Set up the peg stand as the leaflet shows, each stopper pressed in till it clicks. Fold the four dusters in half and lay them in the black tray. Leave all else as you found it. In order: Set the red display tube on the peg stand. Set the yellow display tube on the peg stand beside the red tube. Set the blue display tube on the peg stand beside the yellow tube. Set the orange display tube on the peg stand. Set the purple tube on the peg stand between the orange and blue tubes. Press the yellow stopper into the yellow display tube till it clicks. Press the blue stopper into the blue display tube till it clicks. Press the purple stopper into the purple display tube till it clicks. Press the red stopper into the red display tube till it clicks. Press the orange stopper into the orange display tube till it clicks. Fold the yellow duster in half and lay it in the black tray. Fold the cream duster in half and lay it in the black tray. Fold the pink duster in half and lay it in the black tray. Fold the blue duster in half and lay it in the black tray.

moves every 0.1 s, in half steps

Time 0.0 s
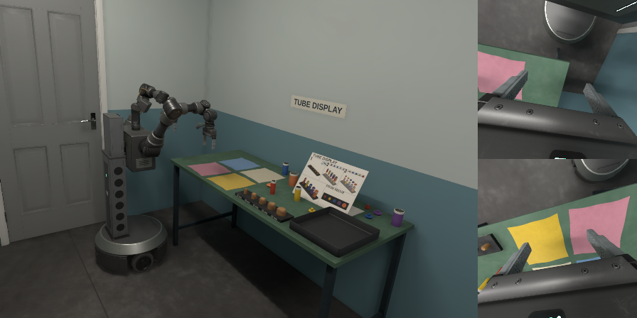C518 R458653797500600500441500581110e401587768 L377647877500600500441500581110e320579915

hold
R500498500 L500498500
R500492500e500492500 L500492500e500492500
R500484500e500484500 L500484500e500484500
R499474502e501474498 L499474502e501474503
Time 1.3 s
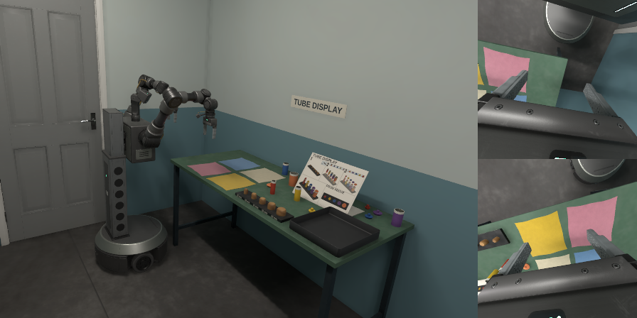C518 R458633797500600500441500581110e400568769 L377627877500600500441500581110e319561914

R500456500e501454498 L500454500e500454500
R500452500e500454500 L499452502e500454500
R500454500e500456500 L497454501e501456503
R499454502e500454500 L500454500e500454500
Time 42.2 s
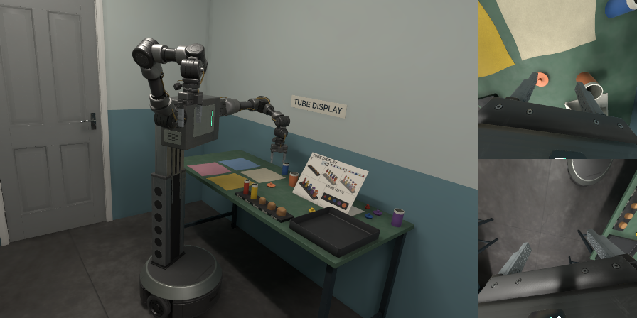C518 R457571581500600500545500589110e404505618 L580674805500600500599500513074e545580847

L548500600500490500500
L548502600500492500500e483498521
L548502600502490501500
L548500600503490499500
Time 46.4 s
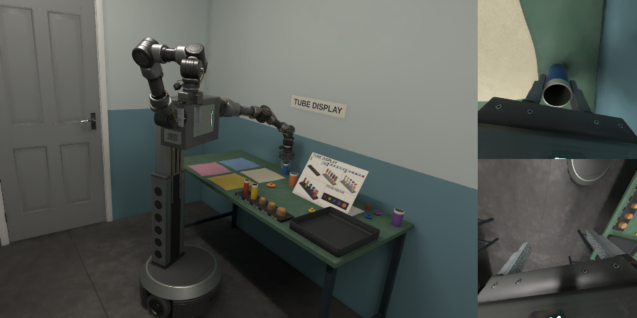C518 R457571582500600500545500589110e404504618 L601699849500600500596500527044e549596840

hold
hold
L500482500
L500462500
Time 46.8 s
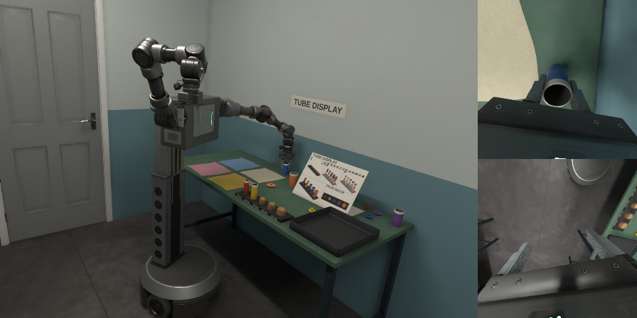C518 R457571582500600500545500589110e404504618 L601698849500600500596500527044e548595841

L500438500
L498424495
L493418486
L484424470
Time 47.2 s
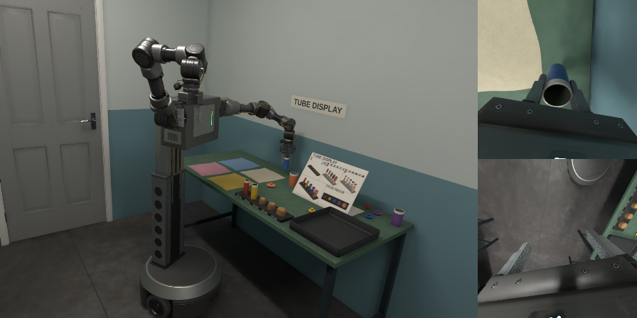C518 R457571581500600500545500589110e404504618 L601684848500600500596500527044e545587846

Re500502500 L472444447500504500500e474462531
L460466428500506500500
L451484413500508500500
L448492405499508502500
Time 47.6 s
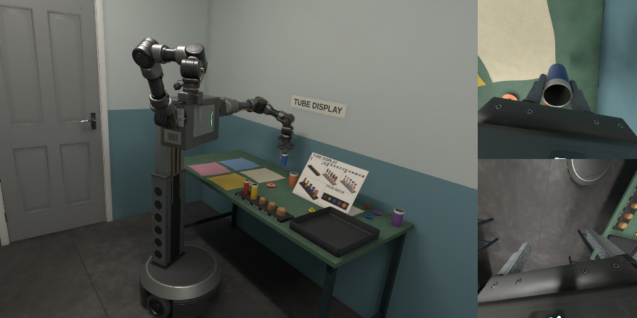C518 R457571582500600500545500589110e404505618 L594676836501600500597499524044e541582852

L447496403499508502500
L445496402499508502500
L445496402499508502500e510494487
L445496402499508502500e518490482
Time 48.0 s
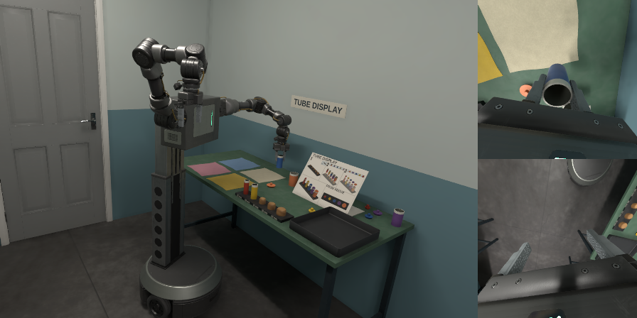C518 R457571581500600500545500589110e404505618 L585675819500600501598499519044e541582852

L448496401499508502500
L450498402499508502500
L455500399500508500500
L460498397498508499500
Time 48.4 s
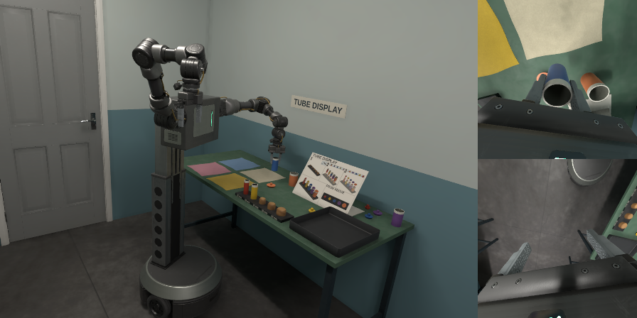C518 R457571581500600500545500589110e404505618 L575675800500600501599500514044e547581845

L469498396497510501500e545490432
L476498395499510502500e549494423
L486500393500510500500e551492408
L492502389500510500500e548500405
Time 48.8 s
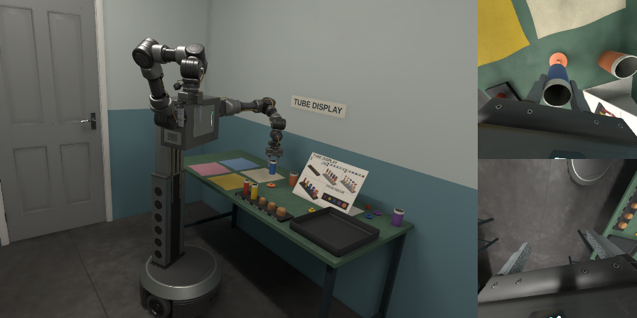C518 R457571582500600500545500589110e404505618 L568675777500600500600500507044e556580830

L498500389500510500500e543498401
L501500388500510500500e537502394
L502502389500508500500e532502396
L502502389498508499500e524502395
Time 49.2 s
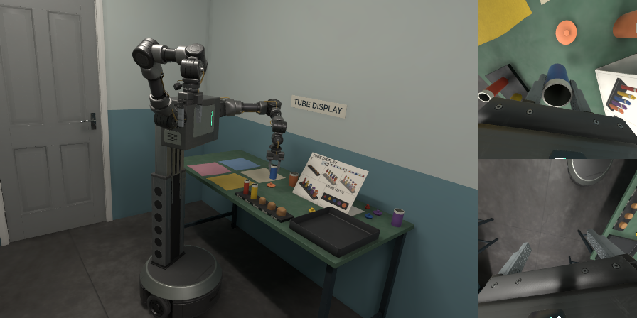C518 R457571581500600500545500589110e404505618 L568675755500600501600500501044e563580809

L502502389498510499500
L502502389500510500500
L499502392500510500500
L495500392500510500500
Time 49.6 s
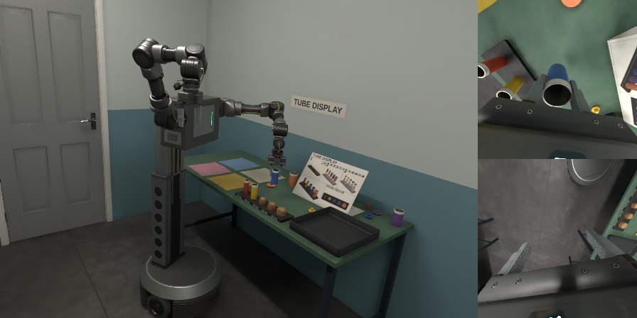C518 R457571581500600500545500589110e404505618 L569675733500600501600500494044e566581788

L482502395498510499500
L470502404498508499500e489502407
L455504410498506499500
L442504416500506500500
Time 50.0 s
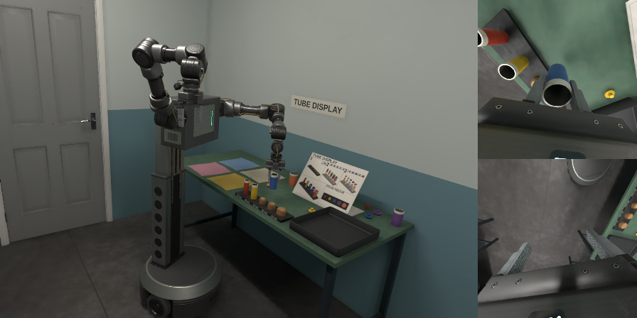C518 R457571581500600500545500590110e404504618 L564676714500600500599500488044e564582769

L432506423500506500500
L435506432500506500500
L451516452
L469528470
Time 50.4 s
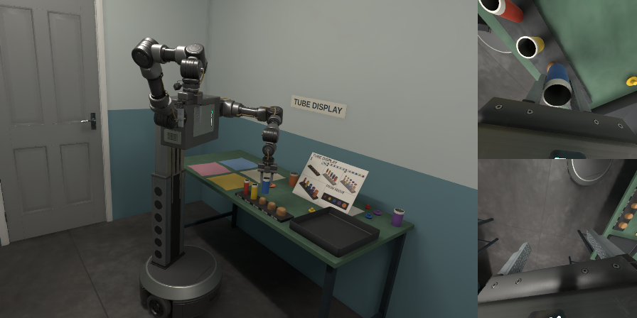C518 R457571581500600500545500589110e404504618 L551678700500600501599500485044e560585755

L487534488
L497532497
L502520501
hold
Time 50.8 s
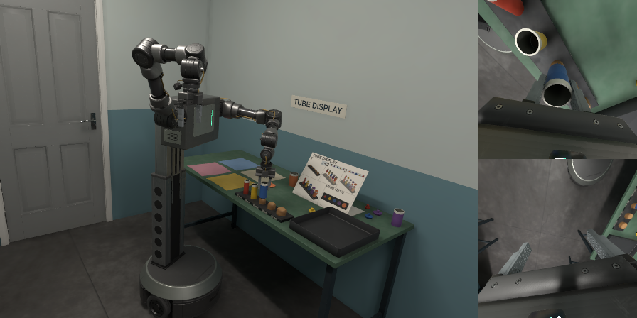C518 R457571581500600500545500589110e404504618 L550683699500600500599500485044e559589752

hold
L497498501500502500500
hold
L500500500
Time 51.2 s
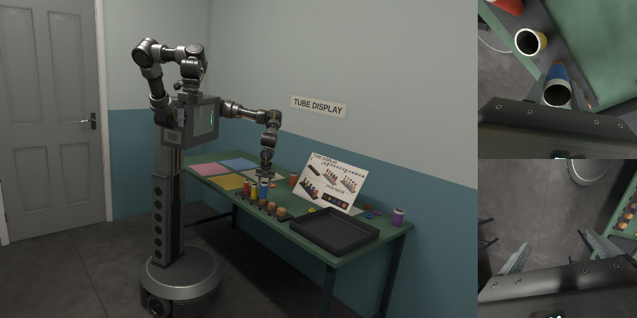C518 R457571581500600500545500589110e404504618 L550684699500600500599500484044e559589753

L502500501
L500502500
L500506500
L500512500
